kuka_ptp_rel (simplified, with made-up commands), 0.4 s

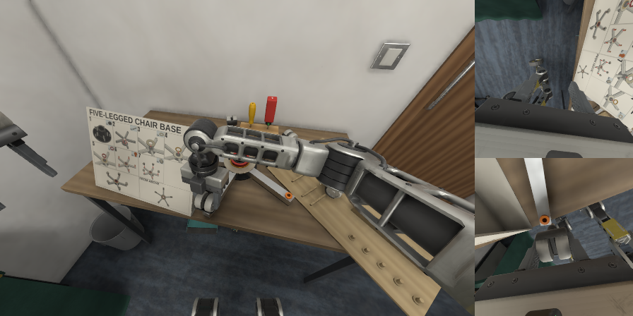R joints 67 1 -80 86 -104 95 103, 347 87 117, -18 6 -98, -35 -94 1, 49. L joints 79 94 -55 130 -73 108 105, 271 362 307, -1 -1 -100, 91 -40 0, 62. Torso joints 436. Base. Head 0 46. Camera 121 0 530, 69 0 -72, 0 -100 0

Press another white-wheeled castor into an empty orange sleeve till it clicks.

R: PTP_REL {A1 -1.30, A2 -2.39, A3 -0.54, A4 -3.34, A5 -1.34, A6 -2.06, A7 3.46}
R: GRIP(39.4)
